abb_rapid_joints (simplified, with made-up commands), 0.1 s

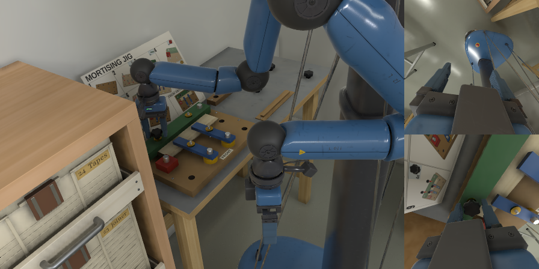R joints -2 5 99 0 -104 89, 465 -206 882, 0 0 -100, -100 -5 0, 46. L joints 0 -51 145 0 -94 0, 139 216 925, 0 0 -100, 0 -100 0, 94. Torso joints 756. Base. Camera 180 807 1596, 11 -81 -58, -99 -6 -11
T_ROB_R: MoveAbsJ [-1.5,4.9,99.5,-0.1,-104.5,88.6], v10, fine, tool0;
T_ROB_R: g_MoveTo 46.1;
T_ROB_L: MoveAbsJ [0.5,-51.4,145.0,0.0,-93.6,-0.5], v10, fine, tool0;
T_ROB_L: g_MoveTo 94.0;
Set_torso [756.4];
Set_base [0.0,0.0,0.0];

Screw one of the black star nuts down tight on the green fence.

T_ROB_R: MoveAbsJ [-1.5,4.9,99.5,-0.1,-104.5,59.9], v10, fine, tool0;
Set_base [0.1,0.1,0.0];
